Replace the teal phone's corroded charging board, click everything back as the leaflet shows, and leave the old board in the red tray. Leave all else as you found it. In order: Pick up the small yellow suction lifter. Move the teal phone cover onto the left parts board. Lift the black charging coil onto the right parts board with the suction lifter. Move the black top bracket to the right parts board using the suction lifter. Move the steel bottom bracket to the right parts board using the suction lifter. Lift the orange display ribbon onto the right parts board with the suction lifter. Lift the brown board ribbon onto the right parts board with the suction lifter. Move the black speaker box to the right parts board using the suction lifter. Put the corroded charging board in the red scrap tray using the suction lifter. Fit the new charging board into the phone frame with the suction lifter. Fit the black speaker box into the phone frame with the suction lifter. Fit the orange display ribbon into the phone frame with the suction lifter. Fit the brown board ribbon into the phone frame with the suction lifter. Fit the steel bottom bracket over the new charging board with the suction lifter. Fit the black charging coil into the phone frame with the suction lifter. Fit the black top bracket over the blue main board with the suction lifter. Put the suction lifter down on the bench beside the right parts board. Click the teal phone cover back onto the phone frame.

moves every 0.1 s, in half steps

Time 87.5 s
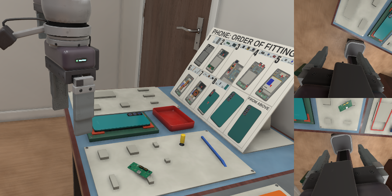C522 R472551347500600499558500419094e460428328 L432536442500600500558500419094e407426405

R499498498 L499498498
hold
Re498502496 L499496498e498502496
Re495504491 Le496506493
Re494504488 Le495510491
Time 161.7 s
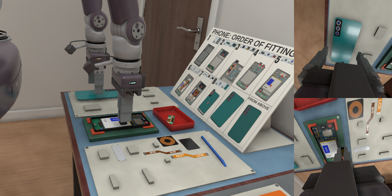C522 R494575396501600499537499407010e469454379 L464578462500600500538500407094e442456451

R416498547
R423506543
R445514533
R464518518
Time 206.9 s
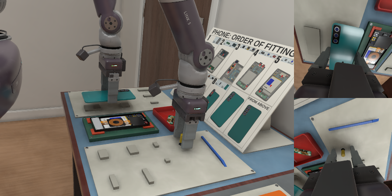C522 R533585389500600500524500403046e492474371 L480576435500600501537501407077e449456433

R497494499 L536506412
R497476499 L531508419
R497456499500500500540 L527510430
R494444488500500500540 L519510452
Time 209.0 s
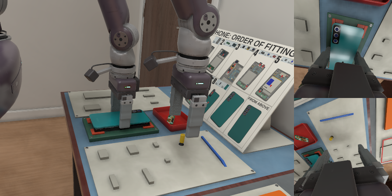C522 R528566377500600500524500403094e484456361 L490582410500600500537500407077e455465416

L499506498
L496508502500502500500
L498506501
L496504502500500500500
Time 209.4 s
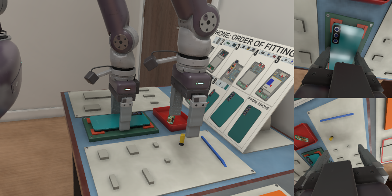C522 R528566377500600500524500403094e484456361 L490583410500600500536500407077e456466416

hold
L496502502500500500510
L496502502500500500509
L498500501
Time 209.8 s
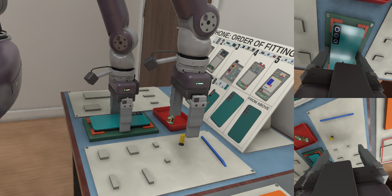C522 R528566377500600500524500403094e484456361 L490584410500600500536499407086e456466416

hold
hold
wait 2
L498484501
L498472501500500500460
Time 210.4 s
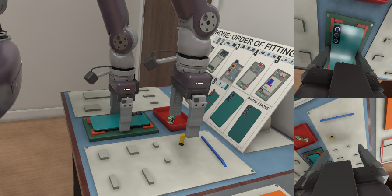C522 R528566377500600500524500403094e484456361 L490582410500600500536500407086e456465416

L498478501500500500460
L498492501501500502460
L498498501500500500480
hold
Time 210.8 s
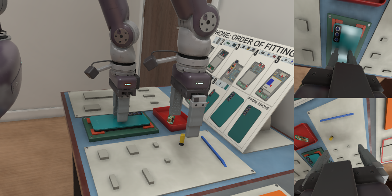C522 R528566377500600500524500403094e484456361 L490580410500600500536500407030e454464416

hold
hold
L497506499
L497514499
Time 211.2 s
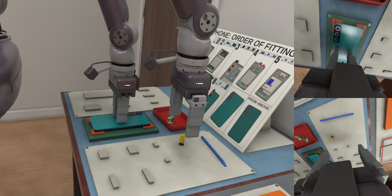C522 R528566377500600500524500403094e484456361 L490581410500600500536500407030e455464416

L498512501
hold
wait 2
L498508501
L498512501
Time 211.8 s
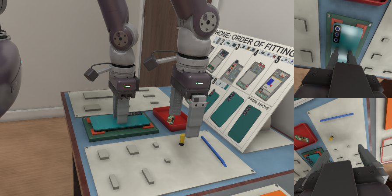C522 R528566377500600500524500403094e484457361 L490581410500600500536500407030e455465416

L498516501
L498518501
hold
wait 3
L498510501
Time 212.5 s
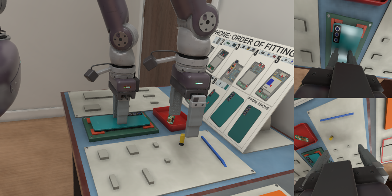C522 R528566377500600500524500403094e484457361 L490581410500600500536500407030e455465416

L498504501
L498502501
R498498501
hold
hold
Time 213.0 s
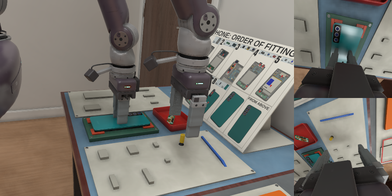C522 R528566377500600500524500403094e484457361 L490581410500600500536500407030e455465416

L498488501
L495470503500500500540
L488452511500500500540
L478444522500500500540
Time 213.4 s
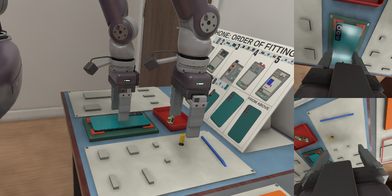C522 R528566377500600500524500403094e484456361 L489576411500600500536500407070e452460417

L464446536500500500524
L455452548
L450460552501500502500
L451466549
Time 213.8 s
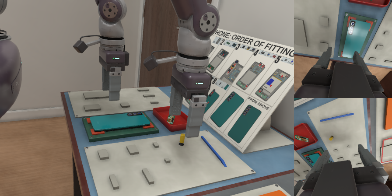C522 R528566377500600500524500403094e484457361 L480565420501600499536499407082e443450423

L460476540
L472484528
L485492514
hold
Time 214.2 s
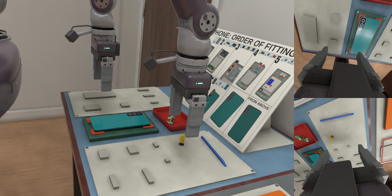C522 R528566377500600500524500403094e484457361 L474562426500600500536500407094e438446427

hold
hold
hold
hold
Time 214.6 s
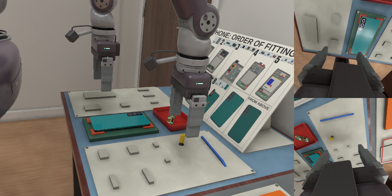C522 R528566377500600500524500403094e484457361 L474562427500600500536500407094e438446427

hold
hold
hold
hold
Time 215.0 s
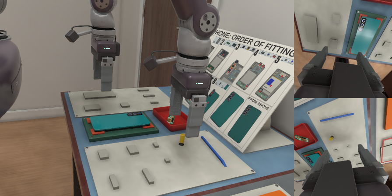C522 R528566377500600500524500403094e484457361 L474562427500600500536500407094e438446427

done
